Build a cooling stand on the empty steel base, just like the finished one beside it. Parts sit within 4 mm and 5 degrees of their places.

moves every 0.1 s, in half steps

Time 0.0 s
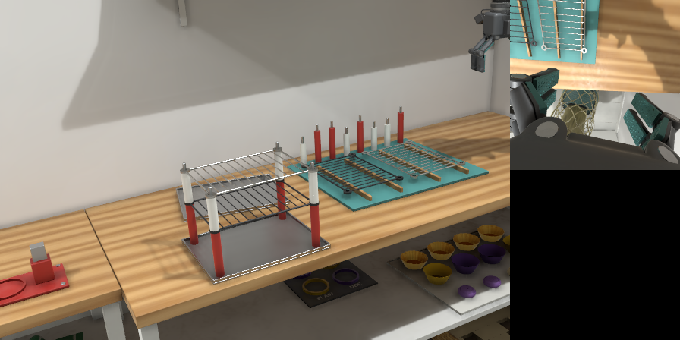C522 R658590626500600500598500519112e742470567

hold
B500500502
B500500507
B499500513
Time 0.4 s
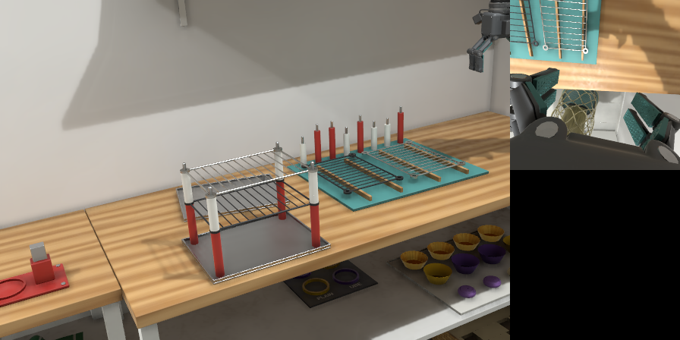C522 R656589626500600500598500520112e742470567

R498500499 B499500520
R496500498 B499500527
B499500534
B499500540
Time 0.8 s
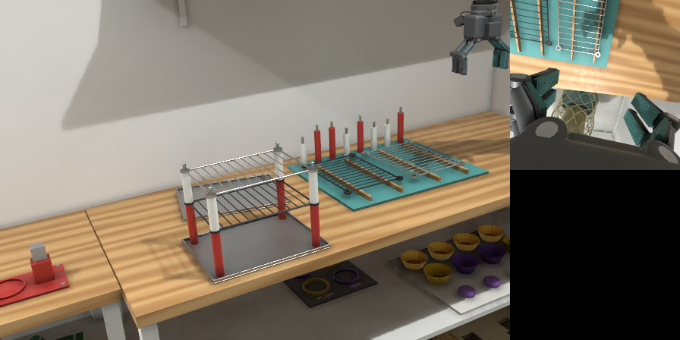C522 R642590623500600500596500529112e734470571

B498500546
B498500551
B498500556
R498500499 B498500561
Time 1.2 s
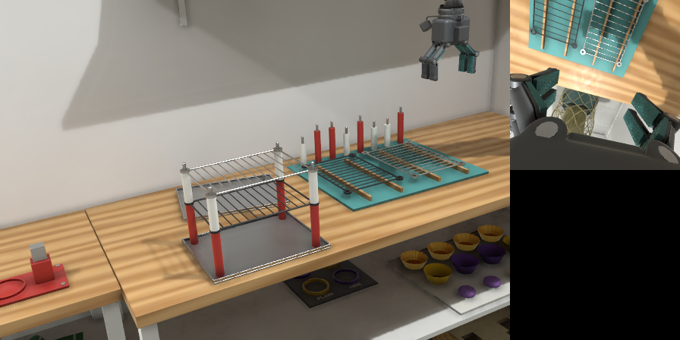C522 R618590614500600500590500544112e717470578

R498500499 B497500566
B497500571
R497498497 B497500573
B497500577
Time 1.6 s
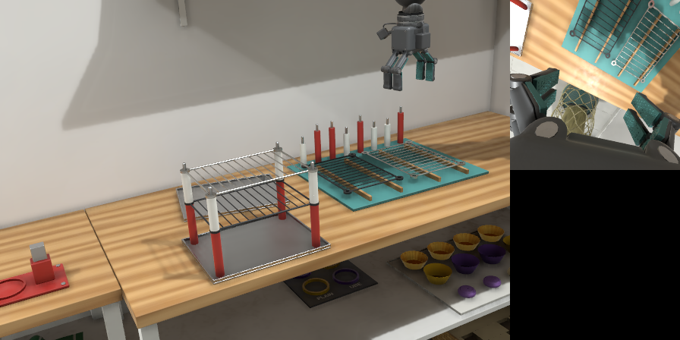C522 R587589597500600500578500562112e693470583

B497500579
B497500582
B497500583
B497500583
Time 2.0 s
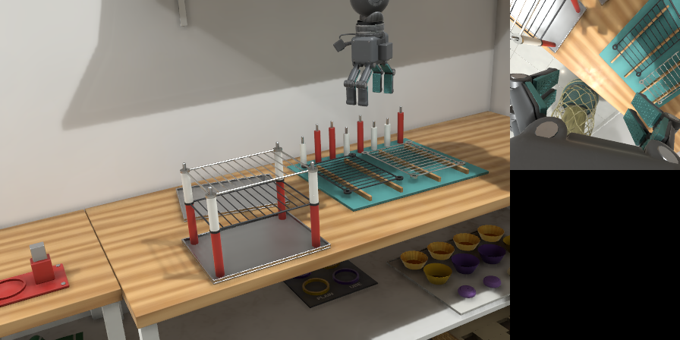C522 R559589569501600500561500580112e665470582

B497500584
B497500585
B496500583
B496500582
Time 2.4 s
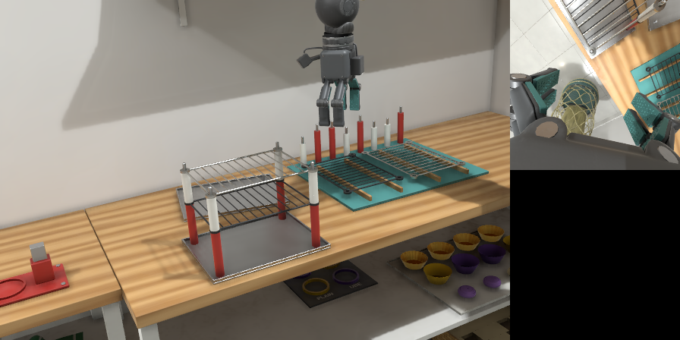C522 R537590535501600500539500592112e637470574

B497500581
B497500579
B497500576
B497500572
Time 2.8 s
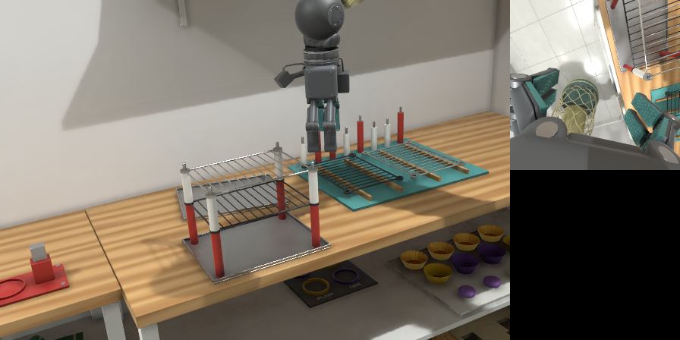C522 R526590499501600500516500599112e613470561

B497500568
B498500563
B498500559
R499500502 B498500554
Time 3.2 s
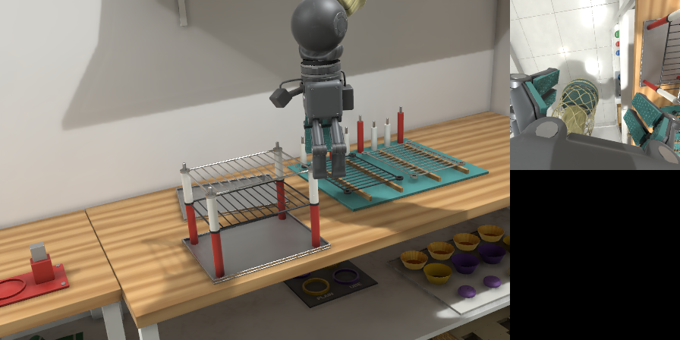C522 R523590469500600500497500600112e596470545

B498500549
B498500543
B498500536
B499500530
